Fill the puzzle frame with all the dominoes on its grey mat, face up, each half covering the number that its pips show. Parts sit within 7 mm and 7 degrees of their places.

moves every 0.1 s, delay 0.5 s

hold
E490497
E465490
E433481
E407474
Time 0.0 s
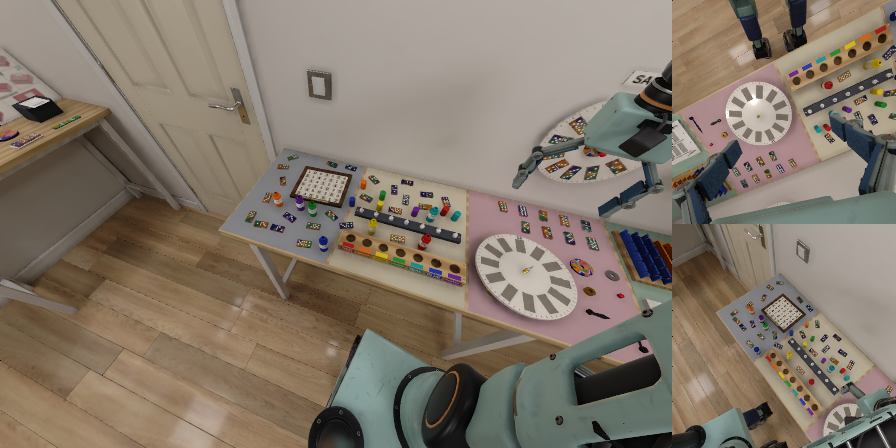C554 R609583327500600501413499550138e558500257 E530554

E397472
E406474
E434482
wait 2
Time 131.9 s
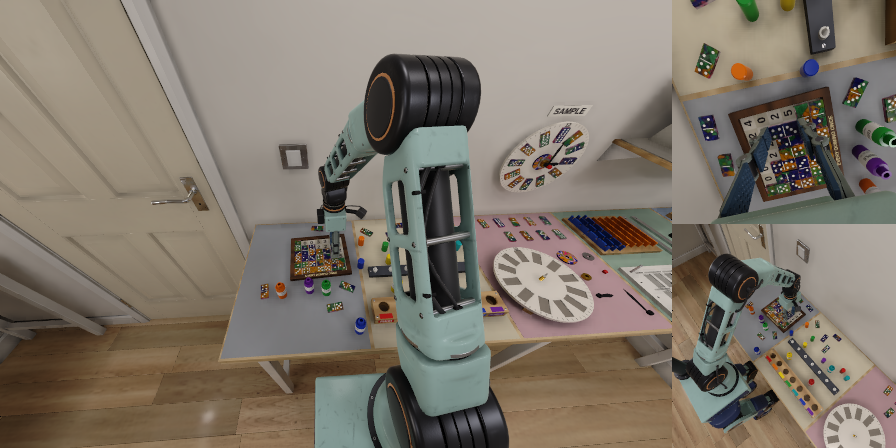C545 R498651373500600499512499401047e521521315 E497545

R498501498
hold
R500499500500500500505
hold
R500500500
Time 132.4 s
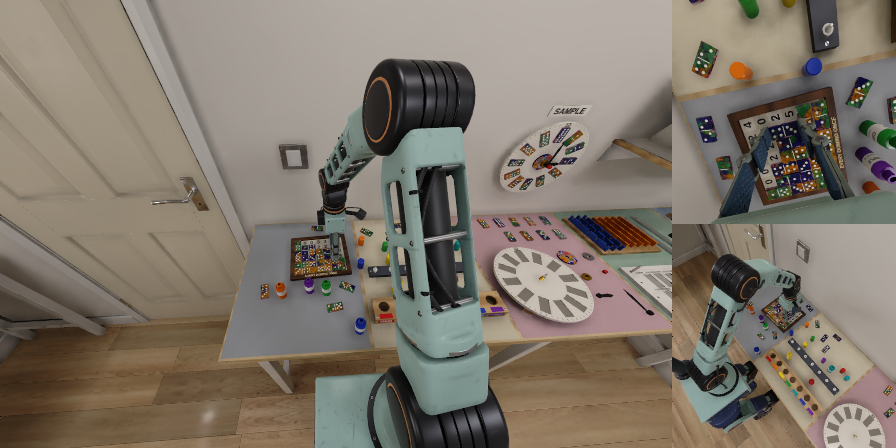C545 R498653373500600499512499401047e521521315 E497545

hold
hold
hold
R500499500500500500460
R500499500500500500460
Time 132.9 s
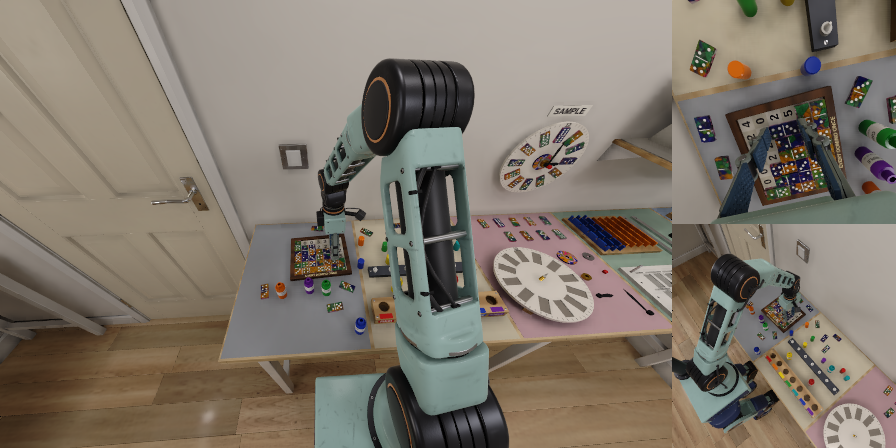C545 R497653372500600499512499401052e521521315 E497545

R500499500500500500460
R500500500500500500464
R500503500
R500505500
R500504500
hold
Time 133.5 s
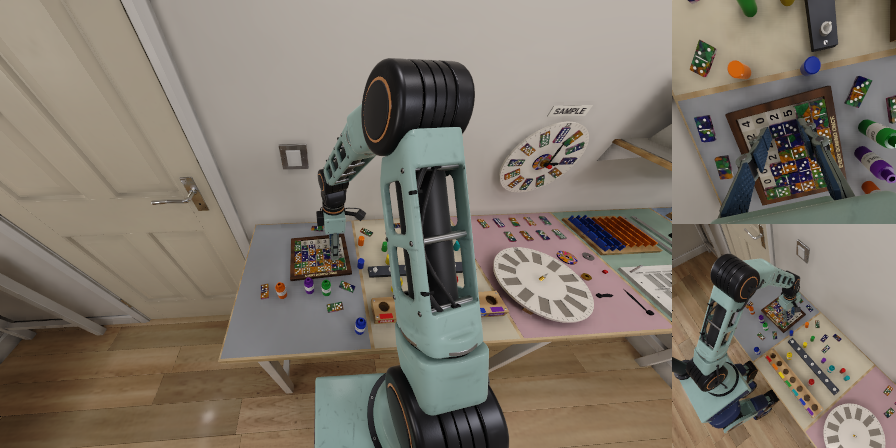C545 R497653372500600499512499401042e521521315 E497545

R499501499
R498501498
R497501497
R498501497
R499501498
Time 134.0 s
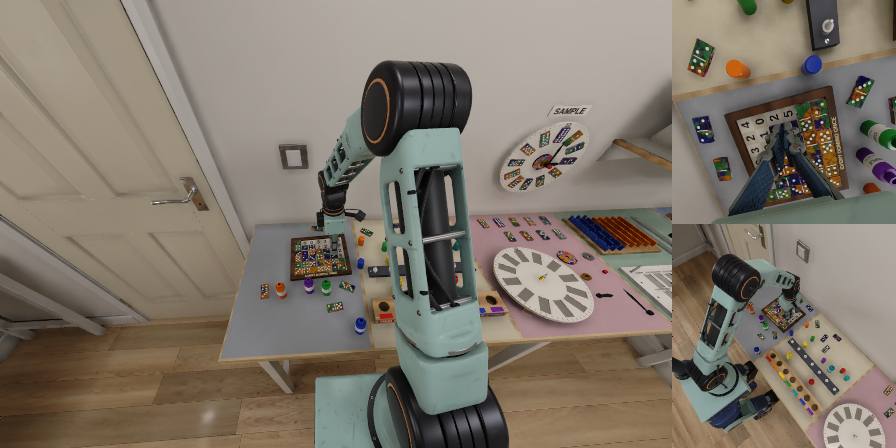C545 R497654373500600499512499401003e520522316 E497545

hold
R500497499
R500493499
R500494500
hold
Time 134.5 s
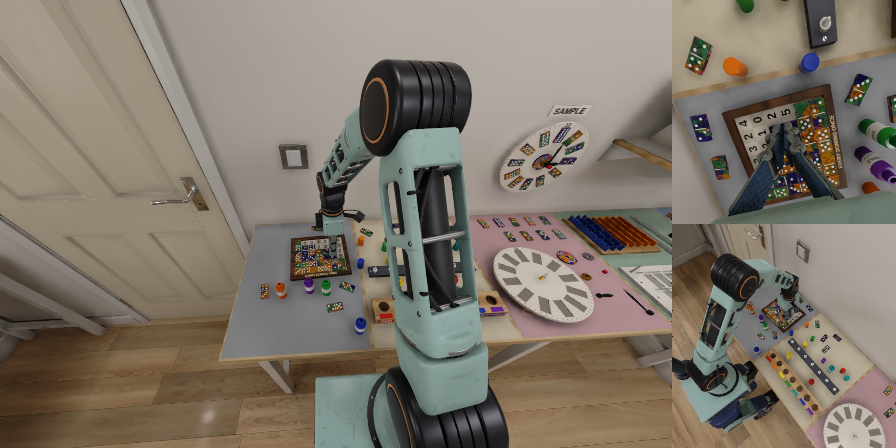C545 R496654372500600500512500401003e520521315 E497545

R500500501
hold
R500499500500500500528
R500493499
R500486498
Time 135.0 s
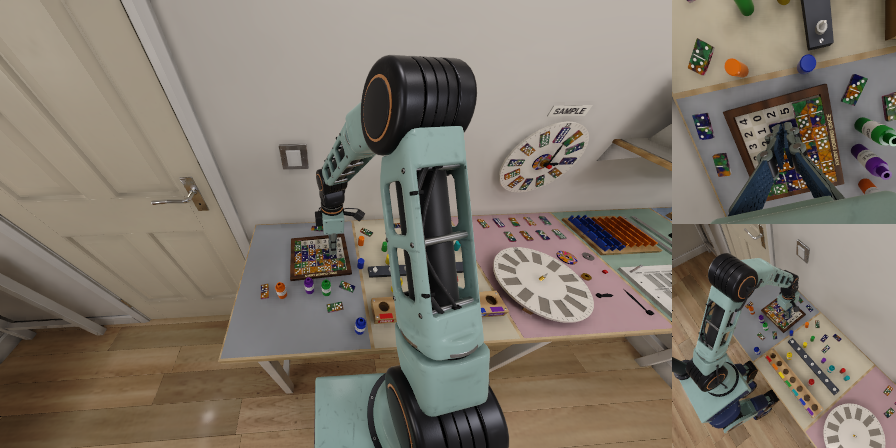C545 R496652371500600499512499401003e520520314 E497545

R501478491500499500500
R502471482
R504470469500499500500
R504475458500498500500
R504484450499498500500
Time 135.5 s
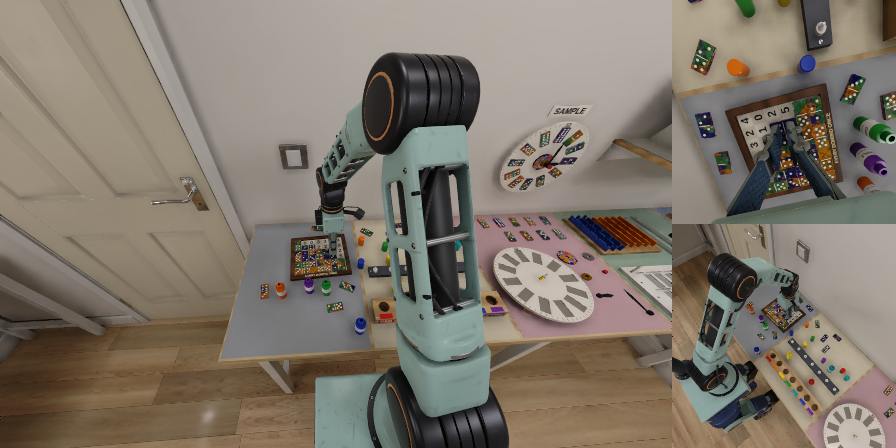C545 R496649371500600499512499401023e521519312 E497545

R504493447499498500500
R505498445499497499500
R505500447
R504500454499498500500
R503501463
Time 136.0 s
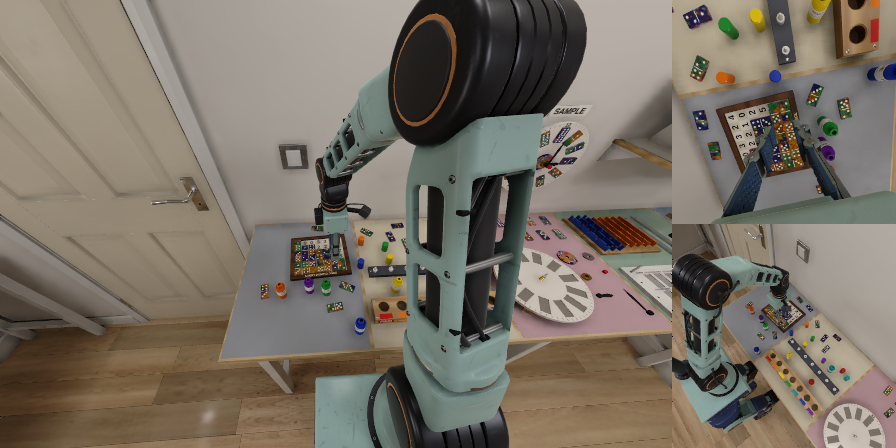C545 R498635353500600500515500401031e525507293 E497545

R502507477499499500500
R501514489
R500521496
R500524499
R500522500
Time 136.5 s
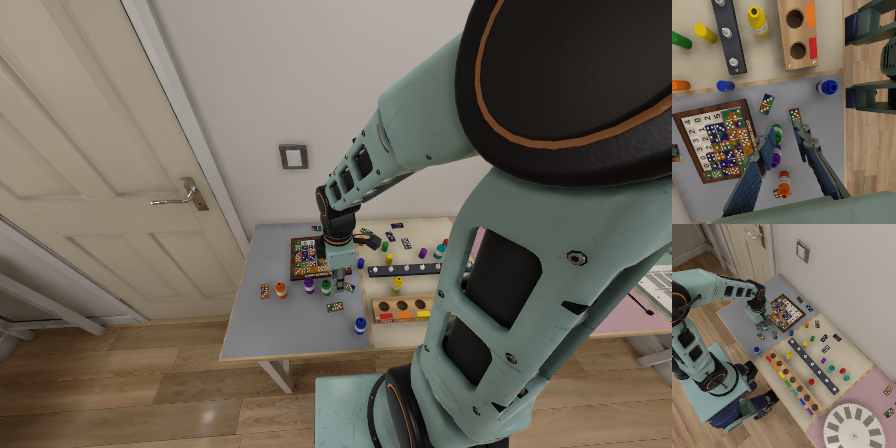C545 R501635328500600500519500402031e527502275 E497545

R500516500
R500510500
R500505500
hold
hold
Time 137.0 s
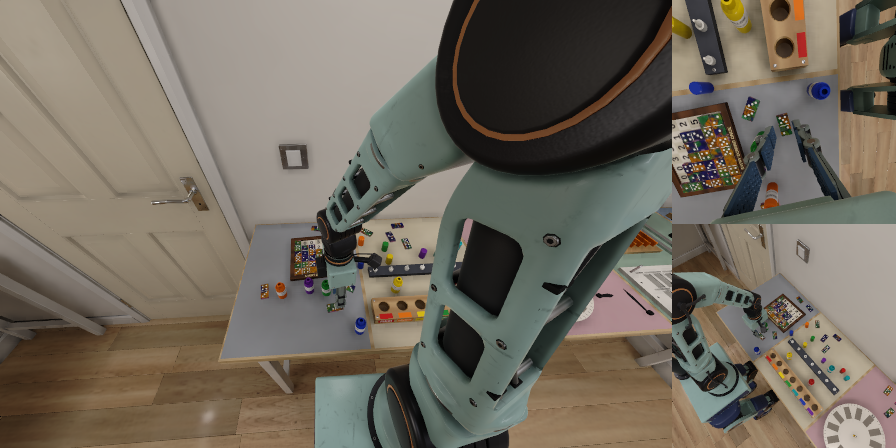C545 R501645323500600499519499402031e525503280 E497545

hold
hold
hold
R499507501
R498514501500499500500
R499516501
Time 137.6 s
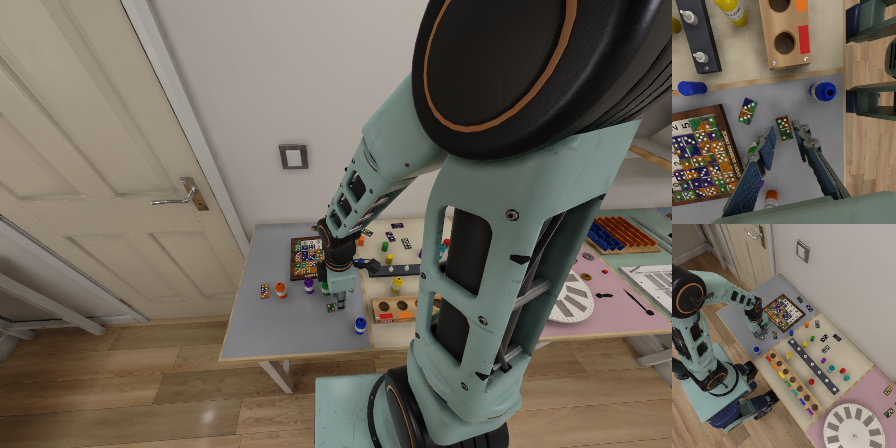C545 R501648323500600499519499402031e525504283 E497545

R500515500
R500510500
R500505500
hold
hold
R500500500500500500490
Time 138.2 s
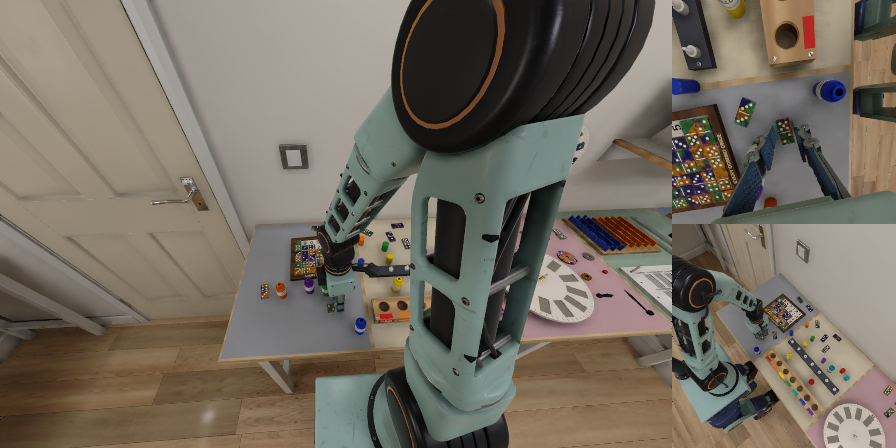C545 R501655324500600499520499402031e522507291 E497545

hold
hold
hold
hold
R500500500500500500497
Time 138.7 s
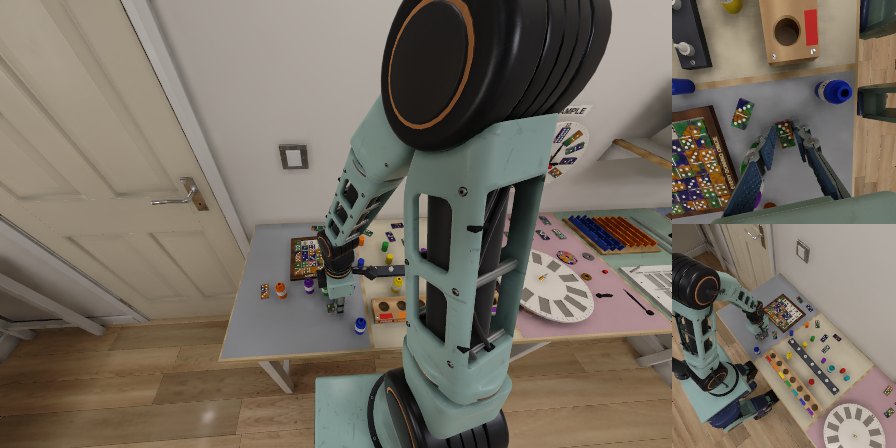C545 R501656324500600499520499402029e522507292 E497545

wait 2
R500493500
R500485500
R500476500
R500469500500501500500
R500465502500503500500
R501467506500506500500
R501476517499516500500
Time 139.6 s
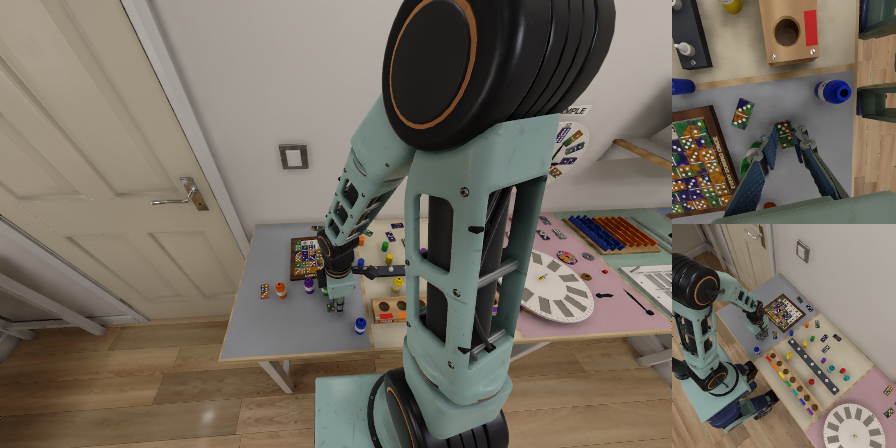C545 R501654324500600499520499402023e523506288 E497545

R502484529499527500500
R502493539500537500500
R503498544500544500500
R503501548500548500500
R503504547500547500500
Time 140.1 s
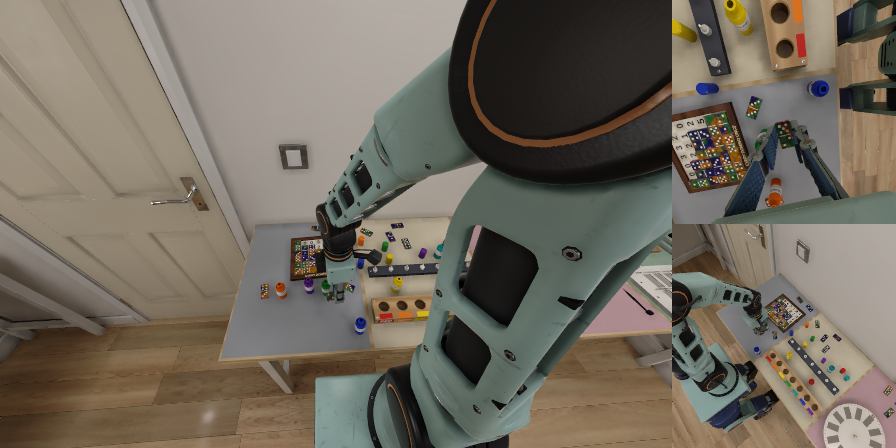C545 R501637326500600500512500401023e527502274 E497545

R503510547501548499500
R503518547501547499500
R502525540501540500500e483521535
R502529532501532500500
R501524520502520500500
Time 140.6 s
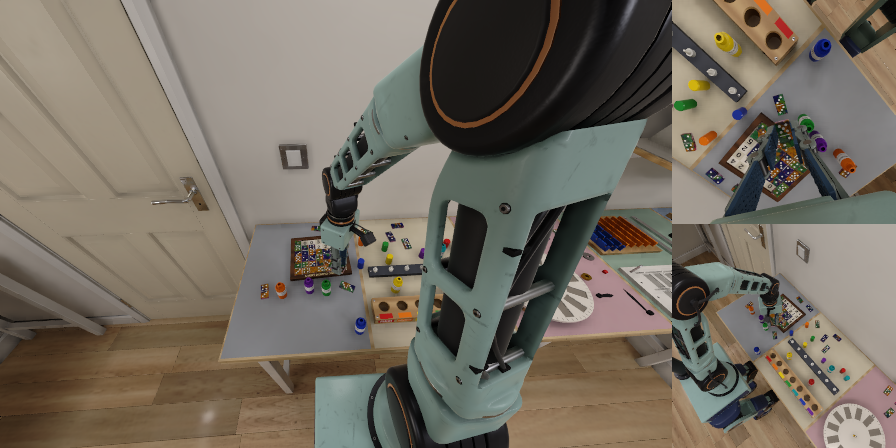C545 R502635348499600499440498420023e525506290 E497545

R500517509502510500500
R500510503501504500500
R499505501
R500502500
hold
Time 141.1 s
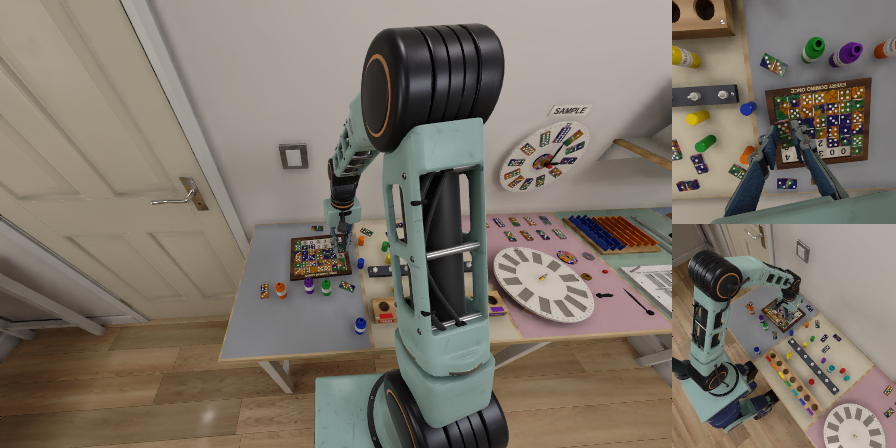C545 R503645369499600499402499479023e518515307 E497545

hold
hold
hold
R500501499
R500503498
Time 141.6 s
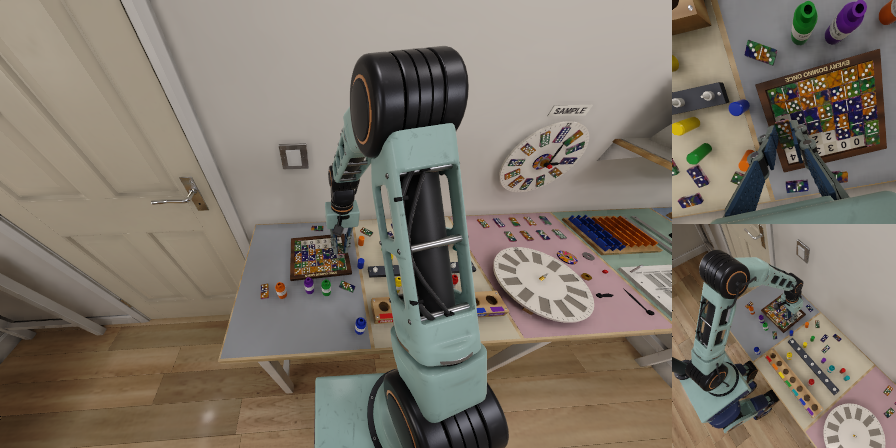C545 R503650371500600500401500488023e516518311 E497545

R500504498
R499504499
R499504500
R500503500
R500502499
R499500499
hold
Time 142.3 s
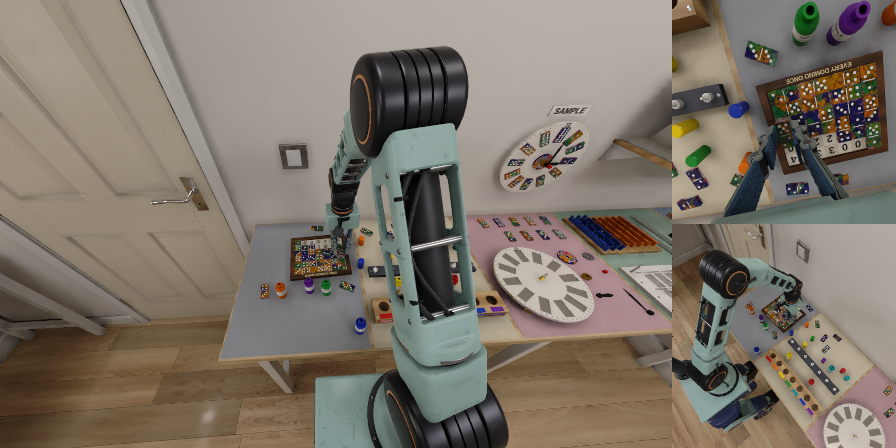C545 R503651371500600500401500488023e516519311 E497545

R499500500500500500505
hold
hold
hold
hold
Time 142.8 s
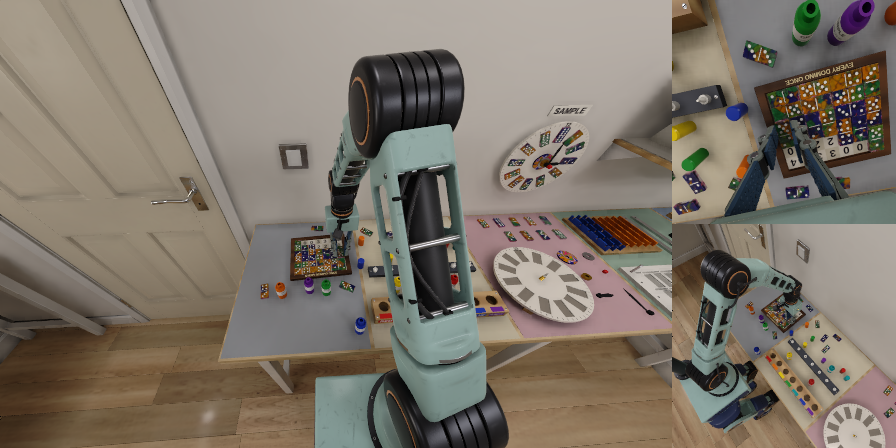C545 R503652370500600500401500488023e516519311 E497545

hold
R500493502501500500526
R500486507501501500500
R500480518502502500500
R499477530503504501500
R498479541504506501500
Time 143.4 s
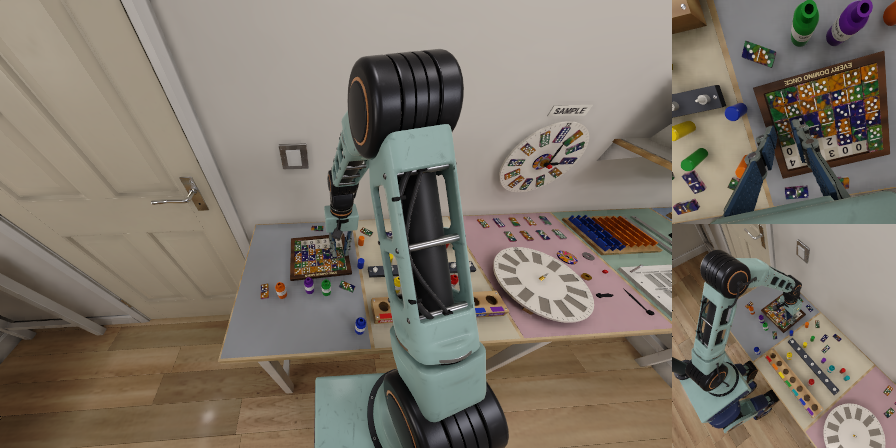C545 R503652370500600500401500488028e516519311 E497545

R498485549505507500500
R498496549505506500500
R497504547505506500500
R498514535505505500500
R498519523504503500500
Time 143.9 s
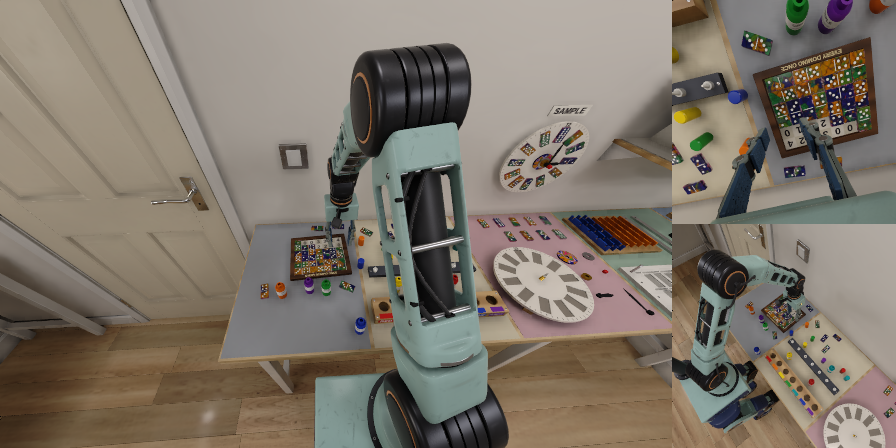C545 R502644378499600503400499491054e516518310 E497545

R499518511
R500514504
R500509500
R500505499
hold
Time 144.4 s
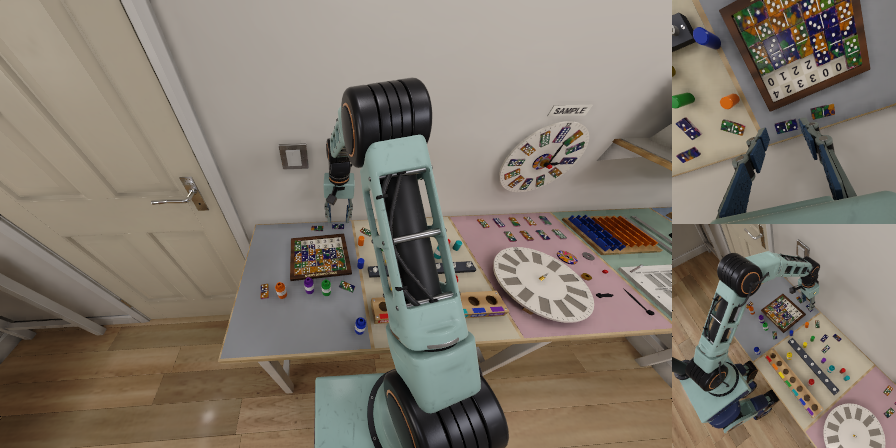C545 R501643402500599511400499502054e514528321 E497545

R500501500
hold
hold
hold
R500505500
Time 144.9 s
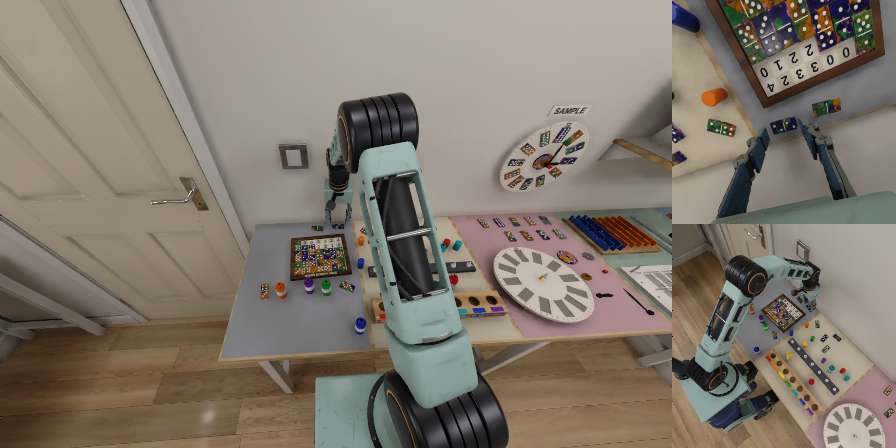C545 R501650405500599513400499503054e513532324 E497545

R500510500500499500500
R500513500
R500511500
R499508500
R500505500
R500502500
hold
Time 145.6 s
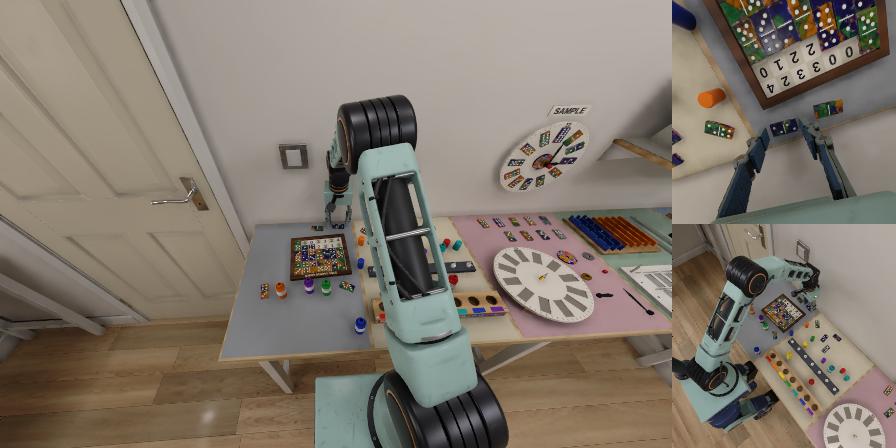C545 R501653405500599513400499502054e513534326 E497545

R500500500500500500491
hold
hold
hold
R500500500500500500497
hold
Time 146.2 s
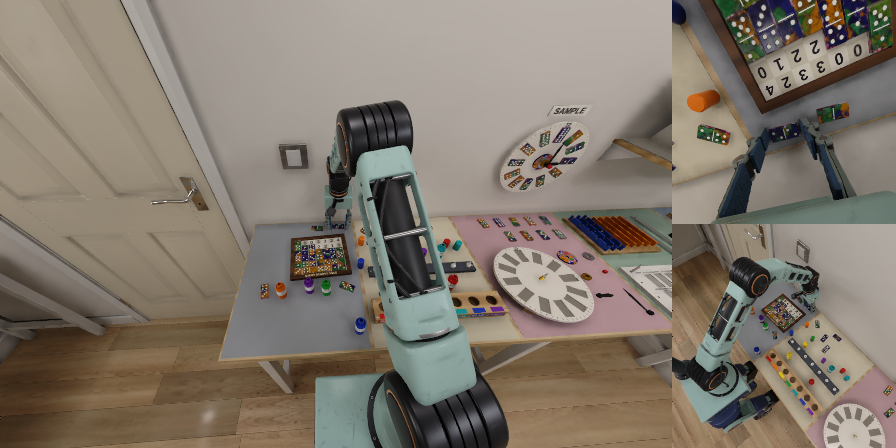C545 R501656405500599513400499502054e512535327 E497545

hold
R499494500
R499486498
R496478492500499500500
R492473484500497500500
R485473472500495500500
R480478462500494500500
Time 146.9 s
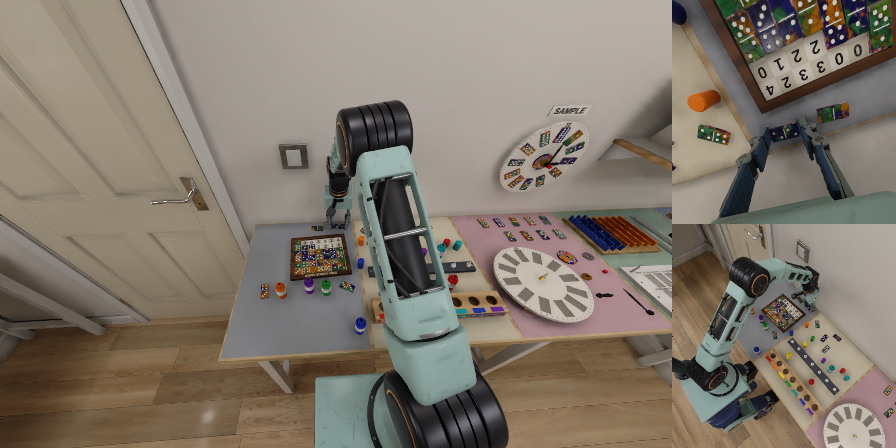C545 R501656405500599513400500502047e512534326 E497545

R478489458500494500500
R478500458499493500500
R482511467499494500500
R489517479
R495518490499499500500
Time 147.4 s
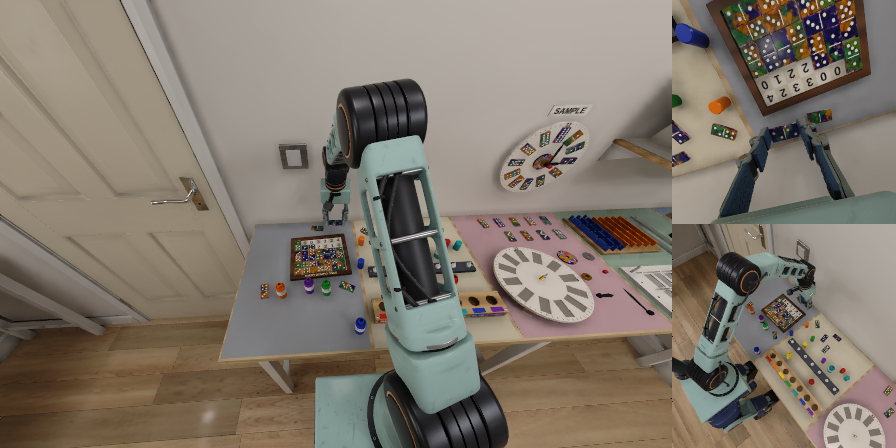C545 R496643396499599514400499497047e512522314 E497545

R498514497
R500509500
R500504500500500500500
hold
hold
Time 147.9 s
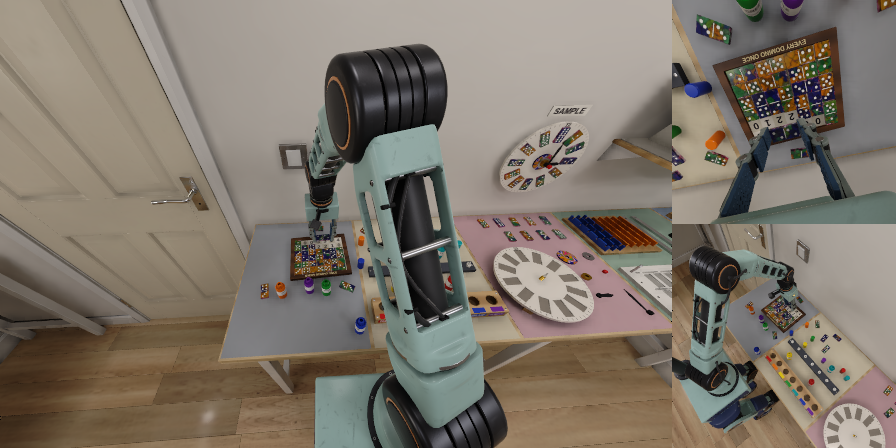C545 R487646379498599514401499488047e510518308 E497545

hold
hold
hold
R501502500
R501504500500499500500
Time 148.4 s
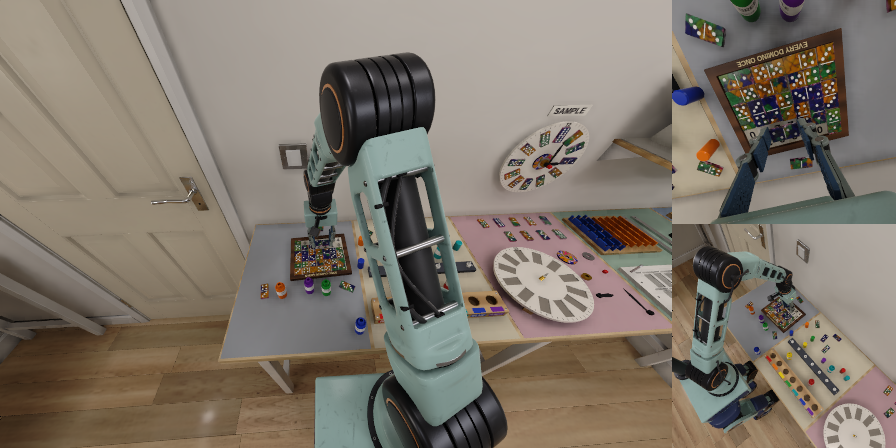C545 R487650378498599513401499488047e509520309 E497545

R500504500
R500504500
R500504500
R500503500
R499501499
R498500498
hold
R500500500500500500505
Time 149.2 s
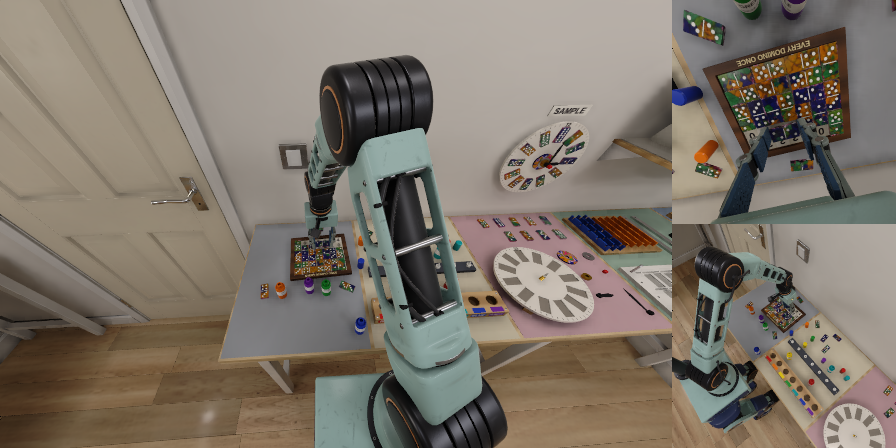C545 R487652378498599513401499487047e509521311 E497545

hold
hold
hold
hold
hold
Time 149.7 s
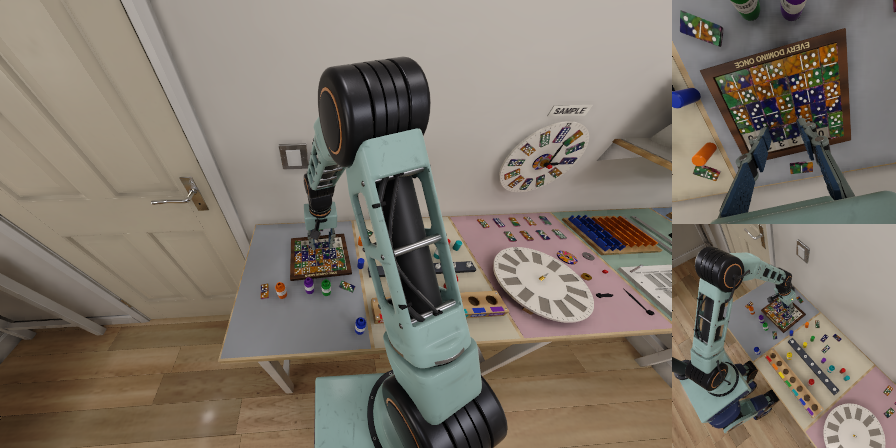C545 R487652378498599513401499487047e508521311 E497545

R499494502
R498487506500501500503
R496481516499503500500
R494479526498505500500
R492485535498507500500
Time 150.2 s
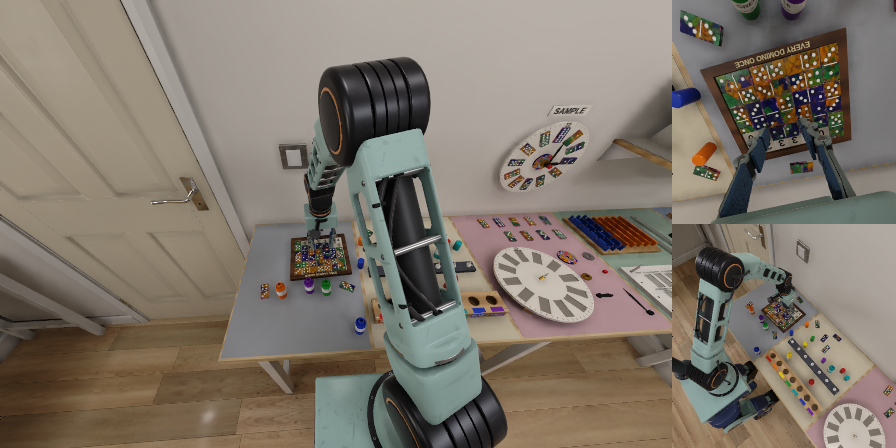C545 R487652378498599513401499487052e508521311 E497545

R490493539498508500500
R490505537498508500500
R492514531499507500500
R495516519500504500500
R497513509
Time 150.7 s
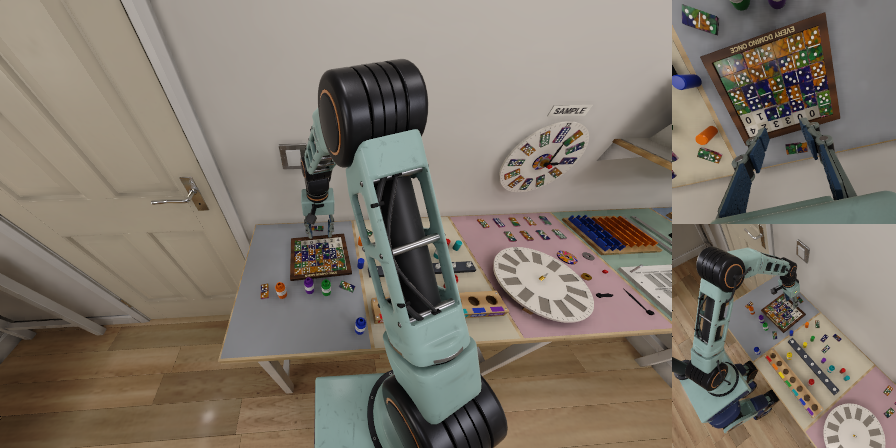C545 R484643389498599511400499494055e507523313 E497545

R499508503
R500504501
R500502500
hold
hold
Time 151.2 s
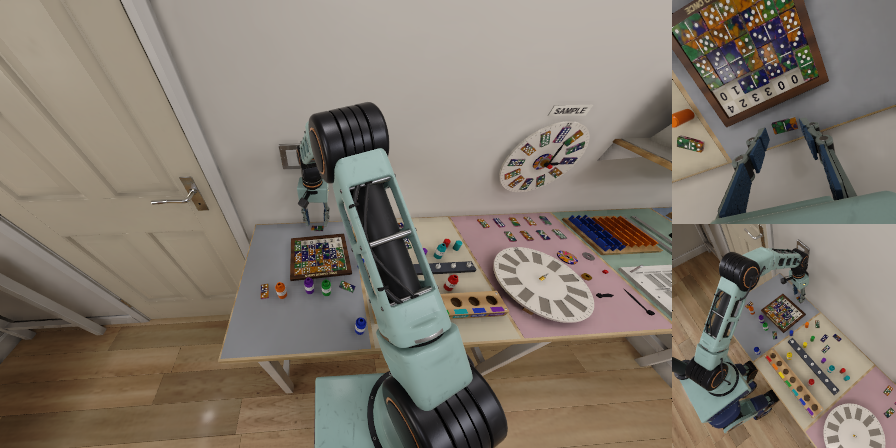C545 R480649402500600508400499504055e503536324 E497545

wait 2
R500505500
R500510500
R500513500
R500511500
R500508500
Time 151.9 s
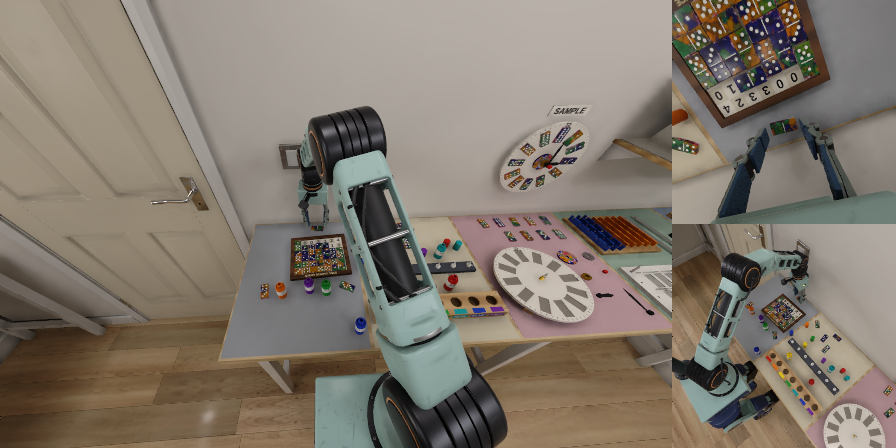C545 R480650403500600509400499504055e503536324 E497545

R500505500
hold
hold
R500500499500500500490
hold
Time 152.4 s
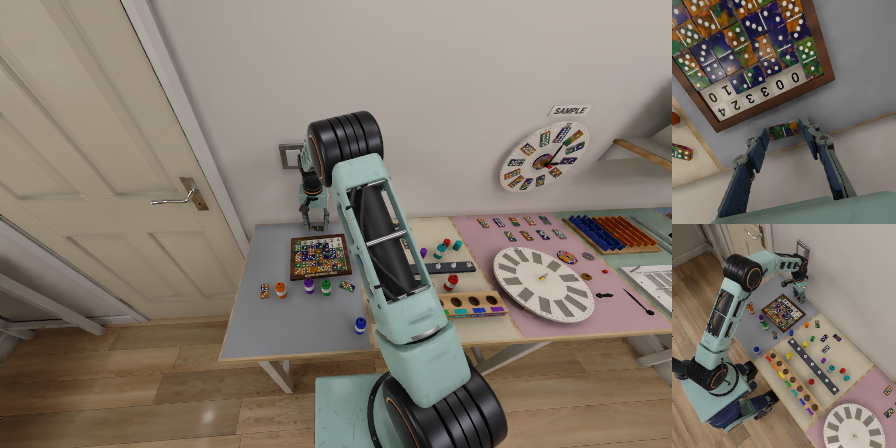C545 R480655403500600509400499504055e502539326 E497545

R500500500
hold
hold
R500500500500500500497
hold
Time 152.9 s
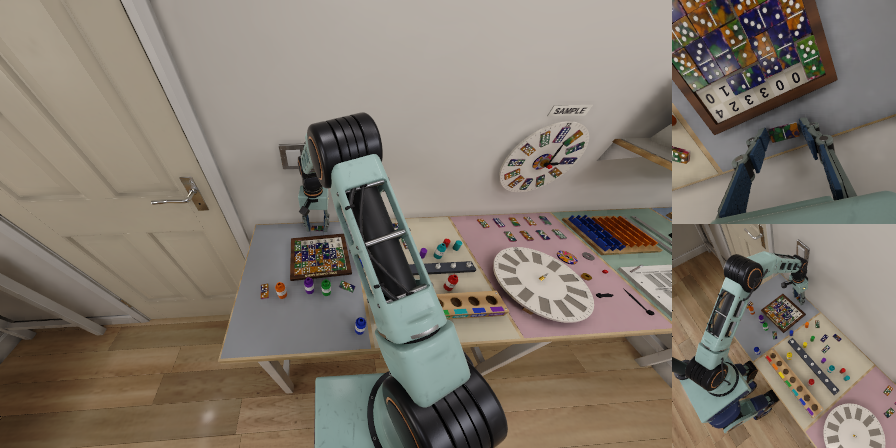C545 R480656402500600509400499504050e502539326 E497545

hold
R500493500
R500486498
R498479492500498500500
R495475485500496500500
R491477475500494500500
R489485468500492500500
R489499468499492500500
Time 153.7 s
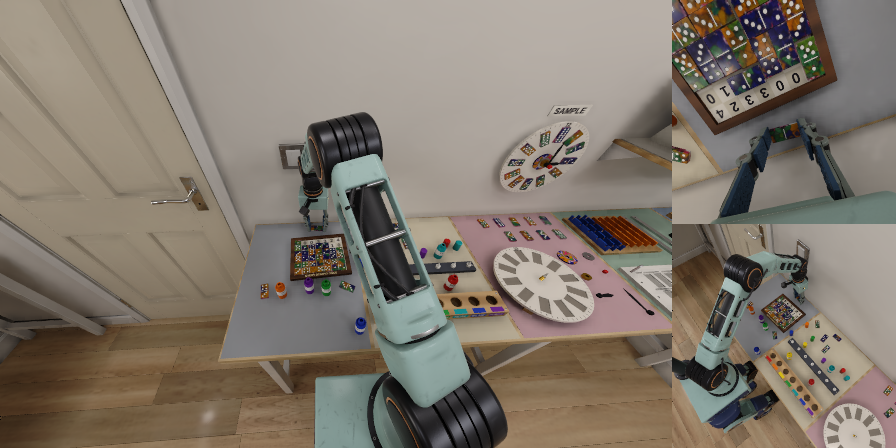C545 R480654402500600509400499504047e503537325 E497545

R490511471499493500500
R493515482500496499500
R496512490500498499500
R499508496499499500500
R500505500
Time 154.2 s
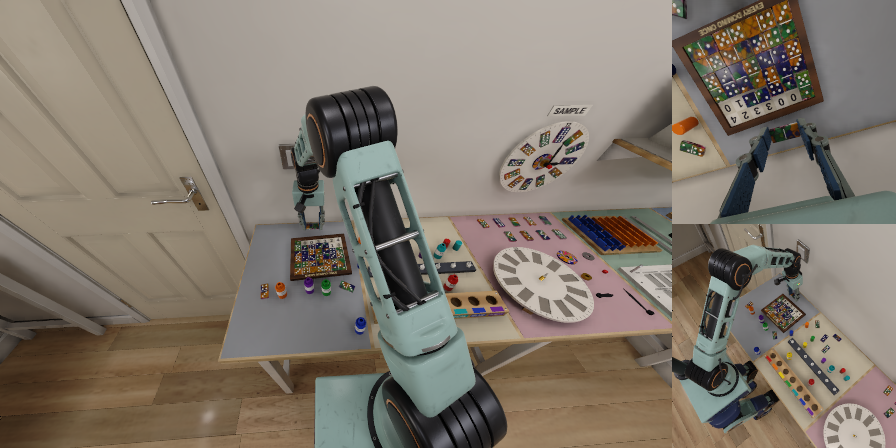C545 R476644391498600510400499493047e504526315 E497545

hold
hold
hold
hold
hold
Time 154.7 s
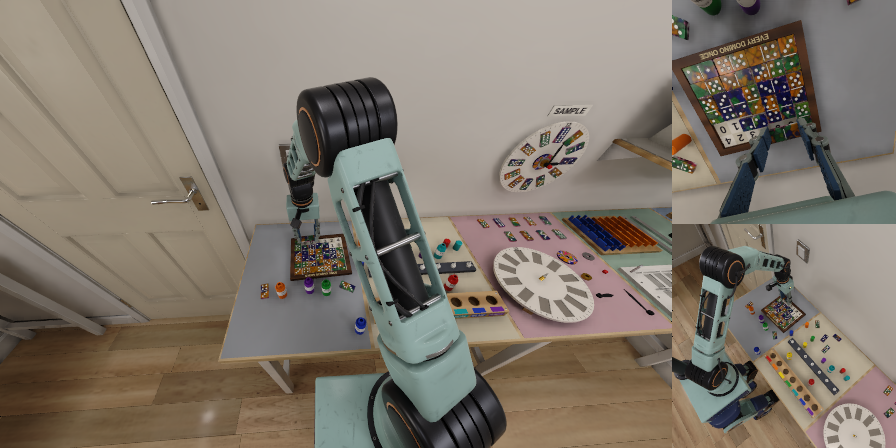C545 R473650383498600509401499488047e502526314 E497545

R500501499
R500502499
R500503499
R500503500
R500503500
R500503500
R500502499
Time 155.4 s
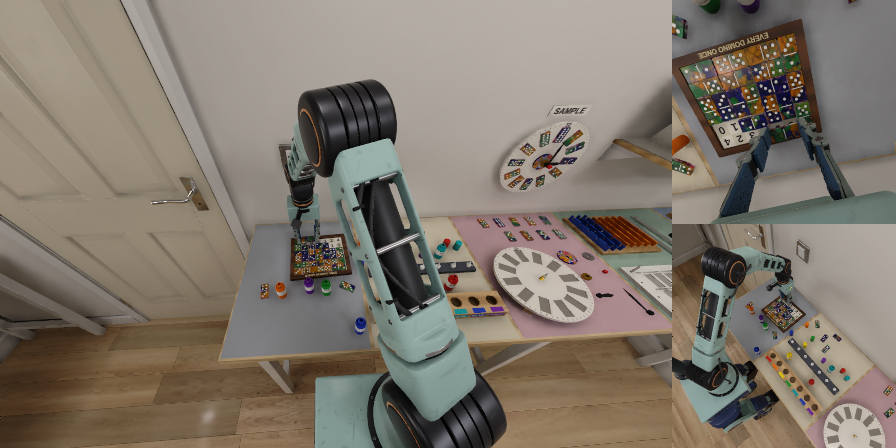C545 R473651383498600508401499488047e502526315 E497545

R499500498
hold
R499500500500500500505
hold
hold
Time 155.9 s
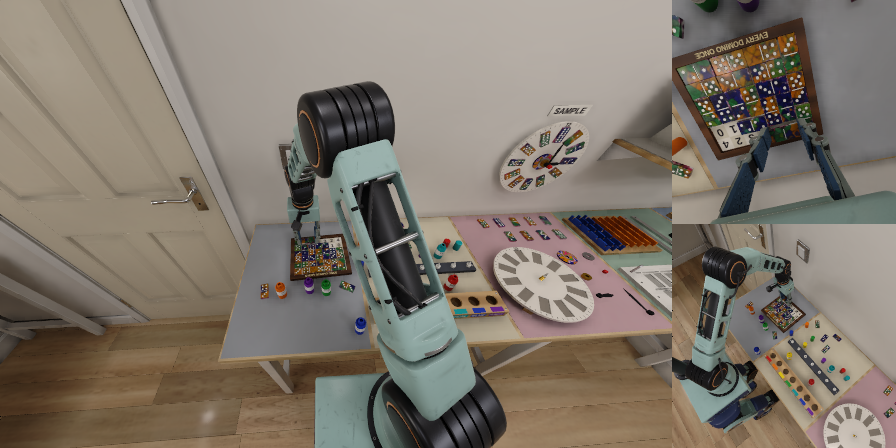C545 R473652383498600508401499488047e502527315 E497545

hold
hold
hold
R504493501500501500479
R509485502500504500500
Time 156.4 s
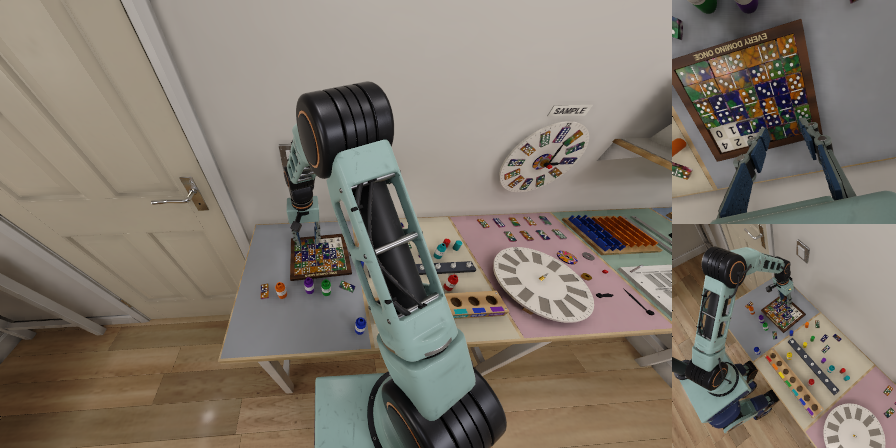C545 R473652382498600508401499488052e502527315 E497545

R522476506500511500500
R535470510499518501500
R548467514499524501500
R556470516499528501500
R561478518499530501500
R561488518499530502500
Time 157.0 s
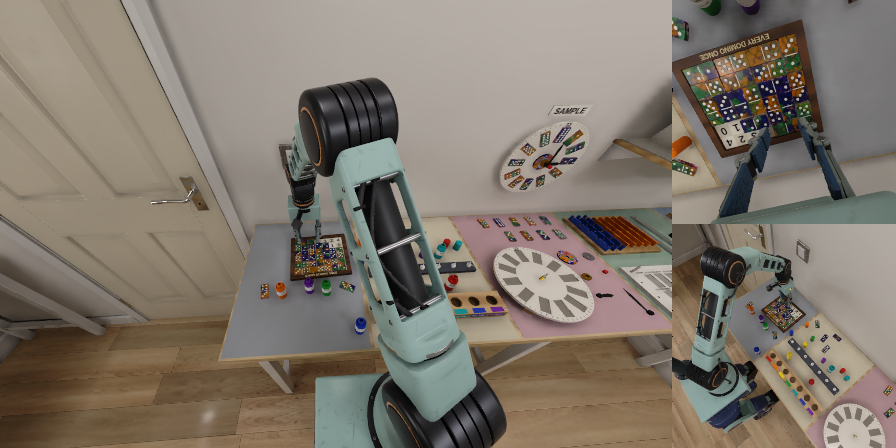C545 R475649383498600509400499490045e503525314 E497545

R561496518499530502500
R561499518500531501500
R561502517500531501500
R561504518500531501500
R560513518500530501500
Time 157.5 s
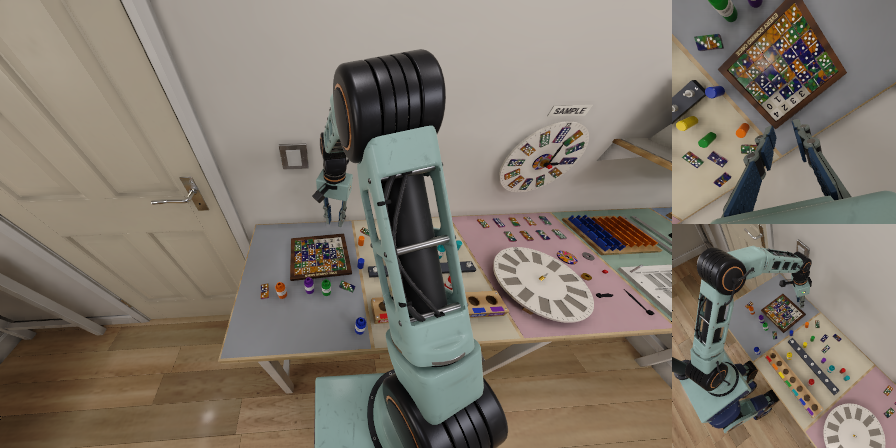C545 R504633392500600508409497541031e515520312 E497545

R558523517501529501500
R552529514501525501500
R541530511501520500500
R525525507501513500500
R511518504501506500500
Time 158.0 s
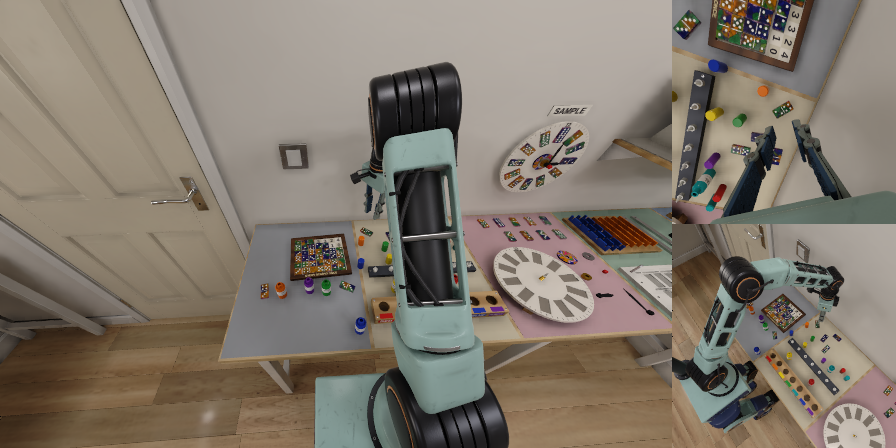C545 R538633402500600506447495585031e524527322 E497545

R504510502
R501505500501501499500
R500502500
hold
hold
